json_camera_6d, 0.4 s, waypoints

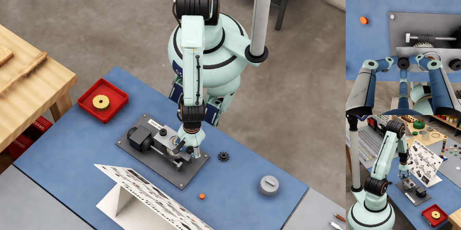R 63 123 1835, 0 55 84, -41 -76 50, 28, tips 0 -22 146, 20 11 147, -18 11 146. Base. Camera 1711, 0 -55 -84
{"arm": {"position": [0.063, 0.123, 1.835], "rotation": [-0.910, 0.346, -0.227, -0.414, -0.761, 0.499], "gripper": 0.028, "thumb": [0.000, -0.022, 0.146], "index": [0.020, 0.011, 0.147], "middle": [-0.018, 0.011, 0.146]}, "base": [0.000, 0.000, 0.000]}

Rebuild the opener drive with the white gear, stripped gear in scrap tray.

{"arm": {"position": [0.063, 0.123, 1.835], "rotation": [-0.371, 0.776, -0.510, -0.929, -0.308, 0.206], "gripper": 0.039, "thumb": [0.000, -0.028, 0.147], "index": [0.025, 0.014, 0.147], "middle": [-0.024, 0.014, 0.146]}, "base": [0.000, 0.000, 0.000]}
